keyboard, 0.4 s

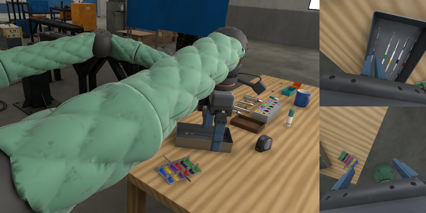R 148 305 542, 0 100 0, -5 0 -100, 110. L 242 534 1025, 2 99 16, -12 16 -98, 12. Camera 601, 3 41 91, 100 -6 0

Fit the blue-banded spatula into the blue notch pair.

L> d2 f41 w5
